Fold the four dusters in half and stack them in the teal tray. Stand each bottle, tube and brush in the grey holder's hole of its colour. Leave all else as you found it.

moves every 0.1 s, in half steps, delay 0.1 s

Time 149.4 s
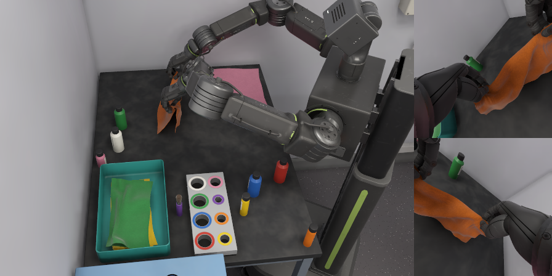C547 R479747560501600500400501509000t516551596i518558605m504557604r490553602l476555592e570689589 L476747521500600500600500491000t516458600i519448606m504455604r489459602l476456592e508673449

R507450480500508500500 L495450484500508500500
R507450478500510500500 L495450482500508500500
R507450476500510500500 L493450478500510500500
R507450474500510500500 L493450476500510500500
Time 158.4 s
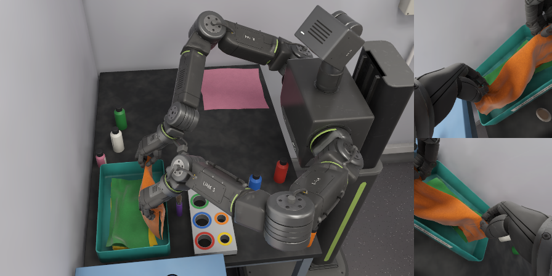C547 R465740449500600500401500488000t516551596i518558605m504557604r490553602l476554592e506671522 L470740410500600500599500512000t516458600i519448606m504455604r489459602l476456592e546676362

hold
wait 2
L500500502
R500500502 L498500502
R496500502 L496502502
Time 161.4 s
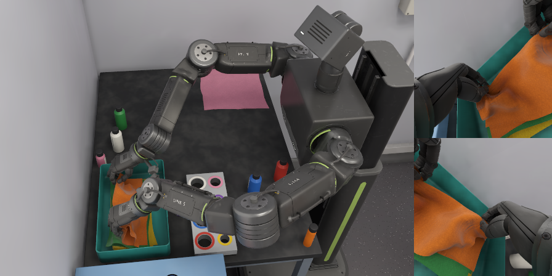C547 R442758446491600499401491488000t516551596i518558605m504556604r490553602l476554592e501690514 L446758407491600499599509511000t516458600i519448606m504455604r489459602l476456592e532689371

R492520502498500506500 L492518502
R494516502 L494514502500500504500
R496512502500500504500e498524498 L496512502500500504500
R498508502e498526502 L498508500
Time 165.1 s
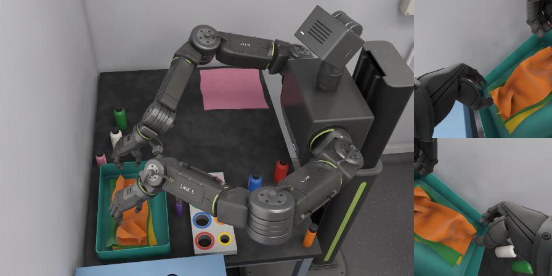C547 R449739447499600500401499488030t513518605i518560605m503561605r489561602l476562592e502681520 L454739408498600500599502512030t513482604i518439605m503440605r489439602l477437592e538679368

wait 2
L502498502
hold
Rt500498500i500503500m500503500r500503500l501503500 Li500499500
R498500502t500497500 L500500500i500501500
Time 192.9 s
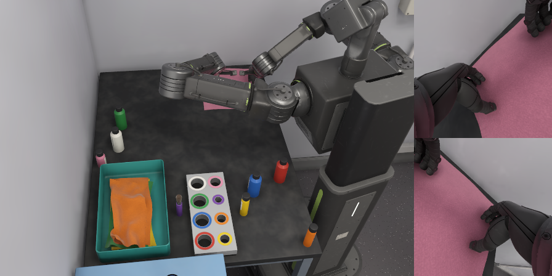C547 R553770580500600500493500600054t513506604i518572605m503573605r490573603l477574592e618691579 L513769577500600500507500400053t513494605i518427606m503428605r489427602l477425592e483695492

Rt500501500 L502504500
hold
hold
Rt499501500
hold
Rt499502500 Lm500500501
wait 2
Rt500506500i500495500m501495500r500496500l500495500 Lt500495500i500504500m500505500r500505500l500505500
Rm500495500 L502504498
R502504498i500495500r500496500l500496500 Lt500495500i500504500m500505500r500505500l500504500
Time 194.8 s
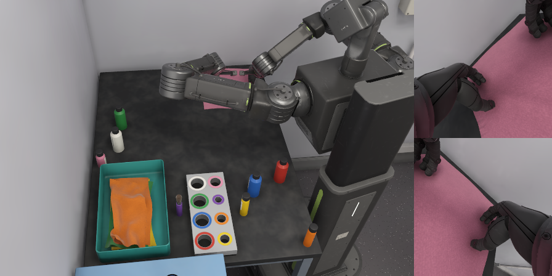C547 R553769580500600501493499600045t513509604i518567606m503568605r490559603l477560592e618691579 L513769577500600500507500400045t513488605i518431606m503429605r490442602l477438592e483696492

Ri500495500m500495500r500494500l500495500 Lt500495500m501500500r500506500l500505500
R502506498t500506500i500494500m500495500r500494500l500495500 Lt500494500i500500499r500506500l500505500
Rm500495500r500494499l500495500 Lr500506500l500506500
R502504498t500506500i500498499m500495500r500494499l500495500 Lt500493500r500506500l500506500
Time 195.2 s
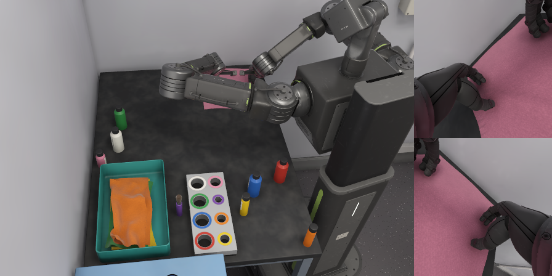C547 R553769580500600501493499600042t513511605i518566606m503564605r490551603l477554592e618691579 L513769577500600500507500400044t513487605i518432605m504428605r489450603l477445592e483696492

Rt500507500m500495500r500494500l500495500 Lt500493499r500506499l500506500
Rt500507500m500494500l500495500 Lt500491498i500504500m500502500r499494501l499495501
R502506500t500508499m501499499r500495500l500495500 Lt502476494i500512499m500507499r500481500l501484500
Rt500508499r500495500l500494500 Lt503465487i500519497m500511499
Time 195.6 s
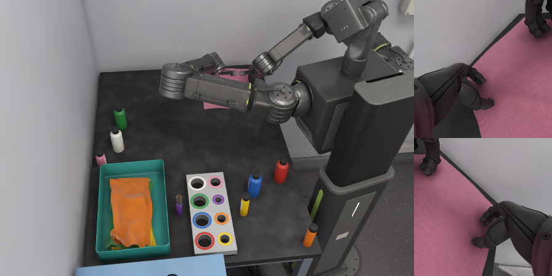C547 R553769580500600501493499600036t512514605i518564605m503562606r490544602l477547592e618691579 L513769577500600500507500400041t513484605i518433605m504428605r489454603l476450592e483695492

Rt500504499m501499499r499499500l500497500 L502502498t504468485i499519495m500513498r501491499l501493499
Rt501517496i500493499m500495499r500516500l500512500 L500502498500500500500t503480490i499514496m500513498r500501499l500501499
R504504500t503531490i499486497m500491498l501517500 L500502498t502489495i500512496m500511498r500505500l500505500
Rt505538484i499481495m500489497l501513499 L502502500t502489495i500514496m500507499r500506500l500506500
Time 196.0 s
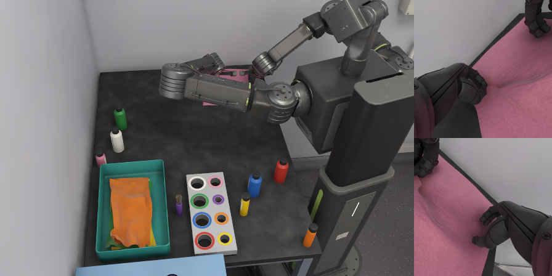C547 R553769580500600500493500600032t512518604i518563605m504561605r489545603l476545592e618691579 L513770577500600500507500400000t515455595i517446603m504440603r490439602l477437592e483696492

Rt504526487i500484496m500489497r500502500l501503499 L502504500t502488494i499516495m500505500r500505500l500505500
Rt502512494i500489497m500491498r500496500l500497500 Lt501487493i499517494m500505499r500504500l500504500
Rt497483510i500503503m500502503r500494500l500495500 L502498500t502486492r500503500l500503500
Rt497485509i500501502m500502504r500494500l500495500 Lt502485491i500518493m500505498r500503500l500503500
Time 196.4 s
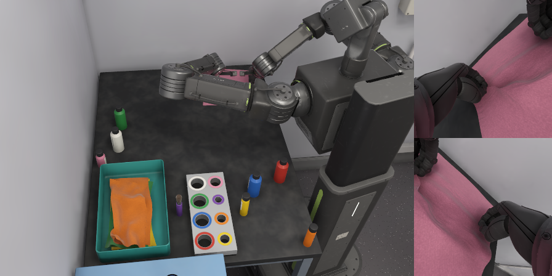C547 R553770580500600500493500600000t515547595i518551603m504548601r489555603l477556592e618691579 L513769577500600500507500400000t515454597i517446604m503445603r489445602l477443592e483696492

R502500500t498489507i500500502m500500503r500494500l500495500
Rt500499502i500499501m500497501r500494500l500495500 Lt502485490i498518493m500505498r500502500l500502500
Rt500502501i500497501m500496501r500494499l500495500 L500500498i498516494m500504499r500502500l500502500
Rt500503500i500496500m500495500r500494499l500495500 Lt504489493l500502500
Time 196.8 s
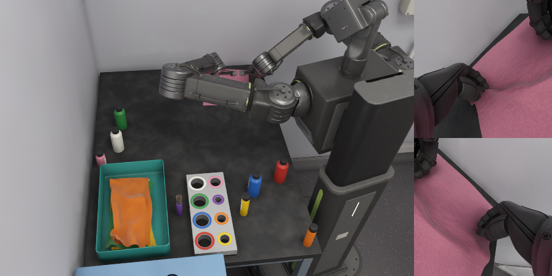C547 R553769580500600500493500600002t513535604i517550605m504548605r489547603l477550592e618691579 L513769577500600500507500400000t512449595i518454602m503448602r489448602l477446592e483696492

Rt500505500i500495500m500499500r500494500l500495500 Lt501519509i500493503m500495503
Rt500505500i500495500r500495500l500495500 Lt500515509i499497503m500500503r500505500l500506500
Ri500495500l500495500 Lt501513508i499499502r500505500
Ri500493498 Lt502505504i499502501m501503501r500505500l500506500
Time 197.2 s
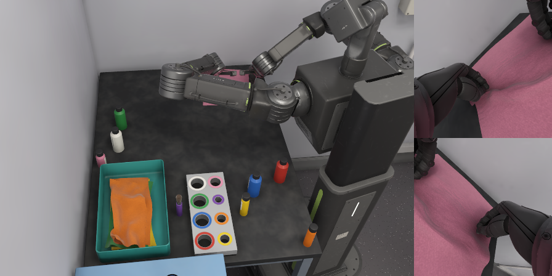C547 R553769580500600501493499600000t513538605i517547606m504547606r489540602l476543592e618691579 L513769577500600500507500400000t511457601i518452604m503447604r489451602l476450592e483696492

Rt501505499i500492498m500499500r500501500 Lt501498501i499504500m501505500r500506500l501506500
Rt502520492i499488495m500495497r500501500 Lt500496500i500505500m500505500r500505500l501506500
Rt505532483i498481491m500492496 Li500505500m500506500r500506500
Rt507538476i497477488m501490495 Li500506499m500506500
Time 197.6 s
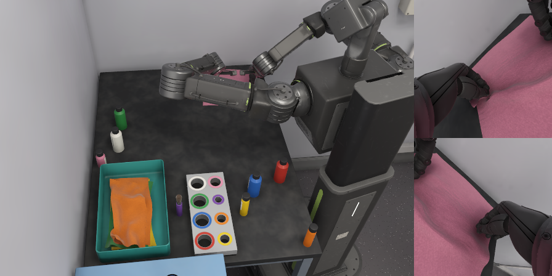C547 R553769580500600501494499600000t512540605i518545606m503546605r489539602l476540592e619691579 L513769577500600500507500400000t512462605i518455606m503450606r489458603l477458592e483696492

Li500507498m500506499
Rt507531479m501490495 Lt502487496i499508497m500504498
Lt505473488i498514494m501507496
Lt507462477i497521489m501509494
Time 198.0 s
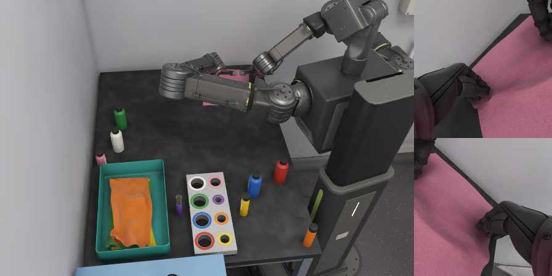C547 R553769580500600501494499600000t512547602i519544606m504546605r489539602l476540592e618691579 L513769577500600500507500400000t511462605i518458606m503455605r489462603l477460592e483696492

Rt507530479 Lt508463476i497522488
Lt508466478m501511495
Lt508469479m501511495
Li497520489
hold
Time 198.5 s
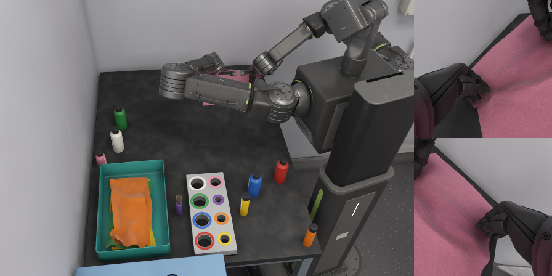C547 R553769580500600501494499600000t512547602i519543606m504546605r489539602l476540592e618691579 L513769577500600500507500400000t511455603i518459605m505454605r489462603l477460592e483696492

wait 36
R500498496 L504494500500502500500
R500490494500502500500t505522487i497485493m500495497r499504501l499504501 L504488502502504500500t506476485i498514493m500506496r500496500l498497501
R502482494500504500500t502498499i499504500m499508500r499516502l497517502e494482494 L502480502t503499498i500496500m499493500r498482502l496487502
R502476496502506500500t501471503i499522501m499516501r500527501l499528501e494472492 L502474502502506500500t501526503i501479501m499482500r499473502l499474500
R502474496502506500500t501462503i499522500m500519500r499524499l502524499e491472489 L502474502502506500500t502533503i501477501r500476500l501479499
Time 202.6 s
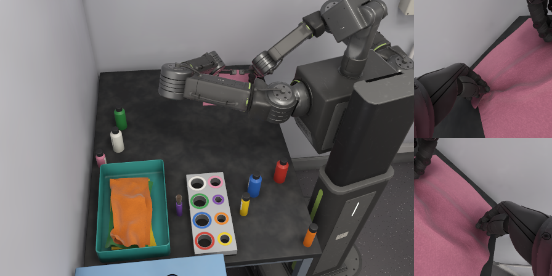C547 R553768580500600501495499600000t512546602i519546606m503551605r488549604l474551594e618690579 L513767578500600501505501400000t511455602i518457605m504449605r488451604l474451594e483695492

R502478496t501468502i499517499m500514500r501514498l502514498e492478492 L502478502i500482501m499487500r502488498
R502486498t500483499i499510499m500509500r501507499l502507498 L500486502t501516499i499490499r501495498l502493499
R502494498500502500500 Lt500507499i499495499m500497500l501495499
Rt500497500
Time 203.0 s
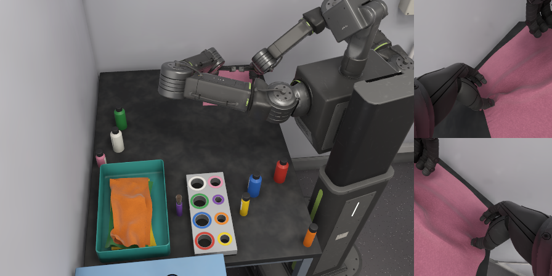C547 R553765579500600501497499600045t513510604i518568605m503569605r489569602l476571592e617685578 L513764578500600501502501400040t513487605i518435606m503433605r489433603l477432592e482693491

Rm500501500
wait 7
R502502500 L504502500
R504506498 L504506500
R504510498 L504512502
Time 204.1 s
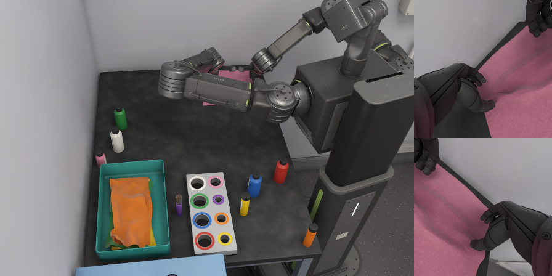C547 R553765579500600501498499600049t513508605i518570605m503570605r489570602l477572591e617685577 L513764578500600501502501400043t513489604i518433605m503433605r489432602l477430591e483694491

R504512496 L502514502
R502512496500500502500 L502514502
R502510496 L502512502502502500500
R502506498
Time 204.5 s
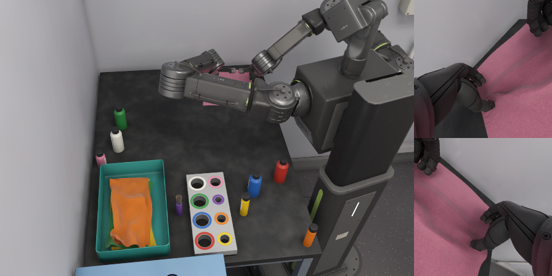C547 R553767579500600501498499600049t513508605i518570605m503570605r489570602l477572591e617687577 L513767579500600501502501400043t513489604i518433605m503433605r489432602l477430591e483695492

hold
L502498498500500500500
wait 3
R502502498 L504500500
R502504498 L504502500
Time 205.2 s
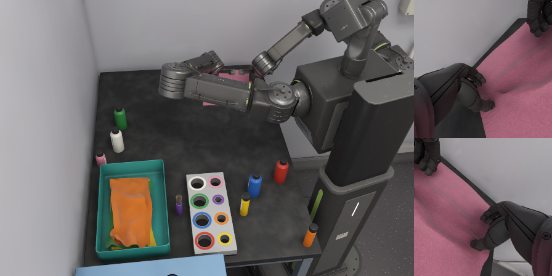C547 R553768579500600501498499600049t513508605i518570605m503570605r489570602l477572591e616687578 L513768579500600502502502400043t513489604i518433605m503433605r489432602l477430591e483695492

R502506498
R502504500 L502502498
R502504500
R502504500 L502502498
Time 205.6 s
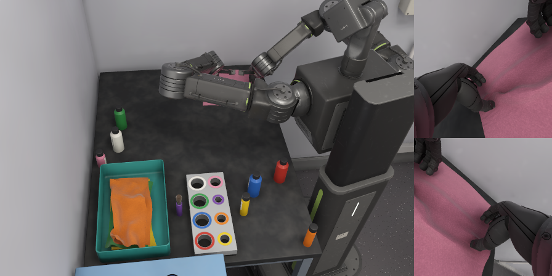C547 R553769579500600501498499600049t513508605i518570605m503570605r489570602l477572591e616688577 L513768579500600502502502400043t513489604i518433605m503433605r489432602l477430591e483695492

R502506498 L502502498
R502506498 L502504500
R504506498 L502504500
hold
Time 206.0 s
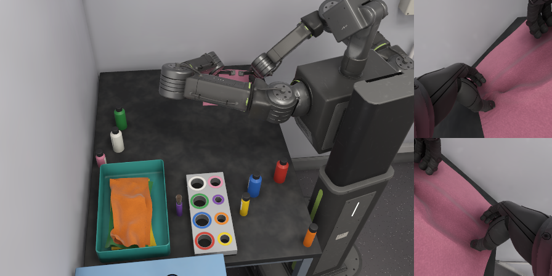C547 R553769579500600501498499600049t513508605i518570605m503570605r489570602l477572591e616688577 L513769579500600502502502400043t513489604i518433605m503433605r489432602l477430591e483696493

L502502498
R502506500
L502504498
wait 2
R502504498
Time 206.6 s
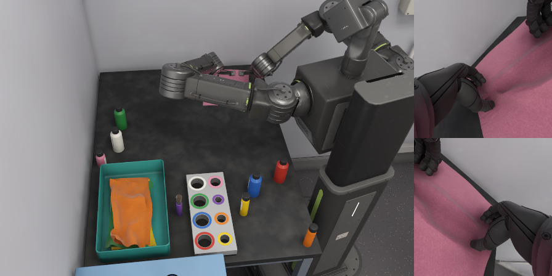C547 R553769579499600501498499600049t513508605i518570605m503570605r489570602l477572591e616689578 L513769579500600502502502400043t512489604i518433605m503432605r489432602l477430591e483696493

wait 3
L500502500498500500500
Lt501501500
hold
R502506500500500500500 L502504498m500499500
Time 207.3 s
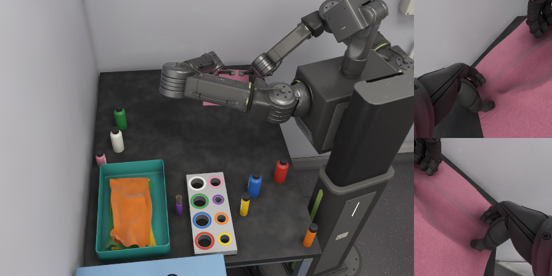C547 R553769579499600501498499600049t513508605i518570605m503570605r489570602l477572591e616689578 L513769579500600501502501400044t512489604i518433605m504433605r489432602l477430591e483696493

Lt501500501
R504504500
hold
Rm501501500
R502504498 L500504498
Rm500501500
hold
Rt499500500
Lt501501499
hold
R502506500498500500500
Rm500500501
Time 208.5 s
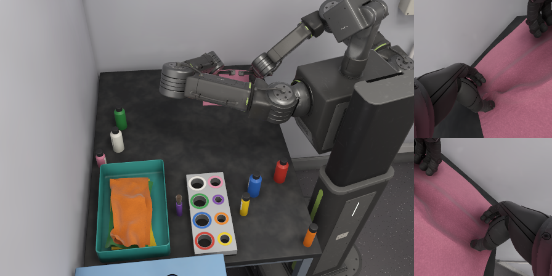C547 R553769579500600501498499600049t513508605i518570605m504571605r489570602l477572591e616689578 L513769579500600501502501400044t512489604i518433605m504432605r489432602l477430591e483696493

R502504500 L500502500498500500500
Ri500501500
L502504500
Lt500500501m499500501
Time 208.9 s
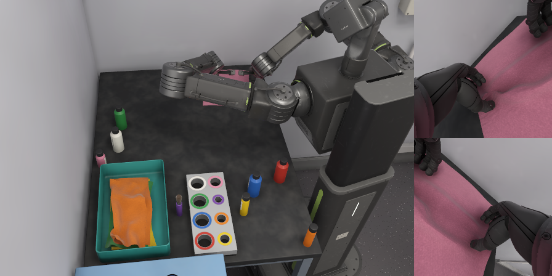C547 R553769579500600500498500600049t513508605i518570605m503570605r489570602l477572591e616689578 L513769579500600500501500400044t513489604i518433605m504433605r489432602l477430591e483695494

R502506498t499500499
Li500499501
L500504498i500499500
hold
Rt501500501
Lm500499500
hold
Rt500502500i500499500m500499501r500499500l500498500 Lt500499499i500501500m500501500r500501500l500502500
Rt500505500i500495500m500495500r500495500l500494500 Lt500495499i500505500m500505500r500505500l500506500
Rl500494500 Lt500495500l500506500
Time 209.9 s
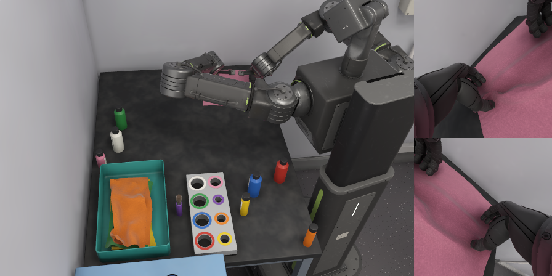C547 R553769579500600501498499600049t512508604i518570605m504570605r489570602l477572592e616689578 L513769579500600500501500400044t512489605i518432605m503433605r489432602l477431591e483695494

Ri500495500r500495500l500494500 Lt500495500i500505500r500505500l500506500
R502504498i500495500m500500501r500495500l500494500 Lt500496500i500505500m500505500r500506500l500506500
Ri500495500r500495500l500494500 Li500505500r500506500l500506500
Rt501505500i500495500r500494500l500495500 Lt500496500i500505500m500501500r500506500l500505500
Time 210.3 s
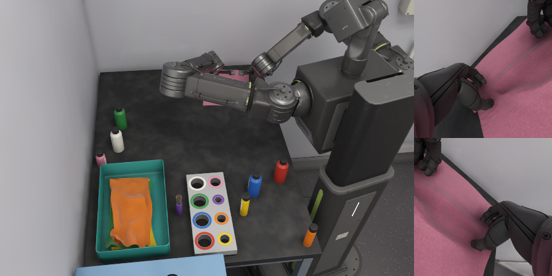C547 R553769579500600500498500600046t512509605i518566606m504570605r489564602l477564592e616689578 L513769579500600500501500400036t512485604i518437605m503434605r489439602l477439592e483695494

R502506498t500505500i500494500r500494500l500495500 Lt500496500i500505500r500506500l500505500
Rt500505500i500494500r500494500l500495500 Lt500496500i500505500r500506500l500505500
Rt500505500i500493500r500494500l500495500 Lt500495500i500506500r500506500l500505500
Rt500506500i500494500r500494500l500495500 Lt500495500i500502500r500506500l500505500
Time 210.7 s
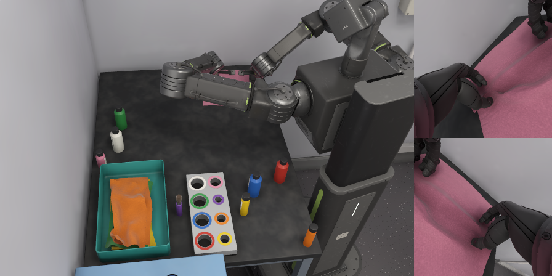C547 R553769579500600501498499600040t512513605i518562606m503570606r489556602l477557592e616689578 L513769579500600500501500400031t513481604i518440606m503434605r489447603l476446592e483695494

R502504498t500506500i500497499r500494500l500495500 Lt500495500r500506500l500505500
Rt500506500r500494500l500495500 Lt500496500r500506500l501505500
R502506498t500506500r500494500l500495500 Lt500496500r500506499l501505500
Rt500507500r500494500l500495500 Lt500495500r500506499l500505500
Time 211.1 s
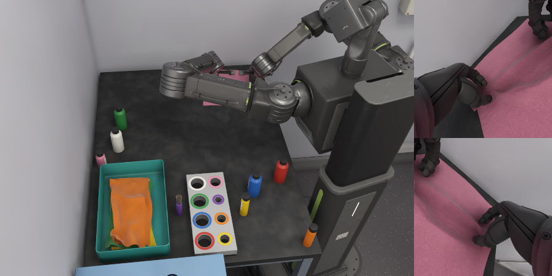C547 R553769579500600501498499600034t512518605i518560606m503570606r489549603l476550592e616689578 L513769579500600501501501400026t513476605i518440606m503435605r489454603l477452592e483695493

Rt500508499m500499499r500494500l501495500 Lt500494500r500506500l500505500
Rt501506499i500499500r500498500l500498501 Lt500493499l500505500
Rt502520494i500491498m500494499r500515499l500515500 Lt500494499
Rt504533487i500484496m500491499 Lt501486496i499509498m500504499r501484500l499490501
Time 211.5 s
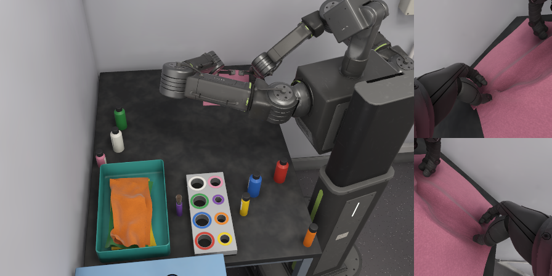C547 R553769578500600500498500600032t512520605i517559605m503570605r489542603l477545592e616689578 L513769579500600500501500400024t513474605i518440606m503435605r489461603l477458592e483695493

Rt505538481i499482493m500489498l501511499 Lt503473488i499517495m500508498l500484500
Rt503524486i499485494m500490498r500503500l501502499 Lt505463479i499523492m500511497
Rt503518489i499484494m500492499r500498500l500498500 Lt504473483
Rt503518489i500483494l500497500 Lt504480487r500500499l501499500
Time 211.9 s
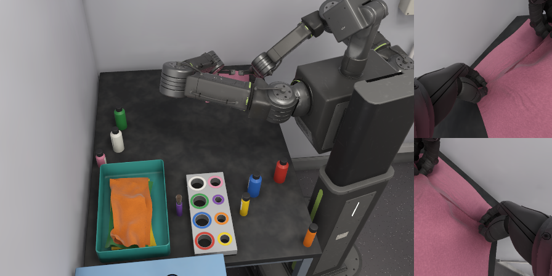C547 R553770579500600500498500600001t514542598i517552604m503560603r489558602l477559592e616689578 L513769580500600500501500400000t514457599i517447604m503442603r490446603l476446592e483695494

Rt503519489i500481494m500497500r500497500l500497500 Lt504481488i499519493m500503500
Ri500480493m500496499r500497500l500497500 Lt504480487i499520492r500502500l500502500
Rt503519488 L500504498
Rt503520487i499479492m500495499r500497500l500498500 Li501521492m501503499
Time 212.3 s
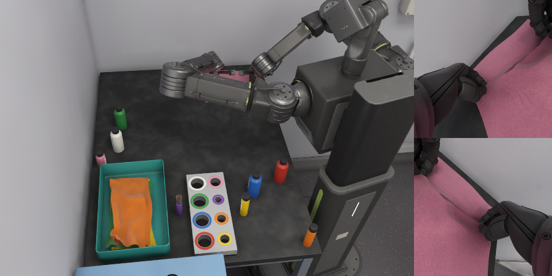C547 R553770579499600500498500600000t514543599i517553605m503557604r489554602l477556592e616689578 L513769579500600500501500400000t512455599i516446605m503445603r490447602l477445592e483696494

Rl500498500 Lm501504499
Rt503521487
Ri500478491m501495498 Ll500501500
Ri500478491r500499500l500499500 Lr500501500
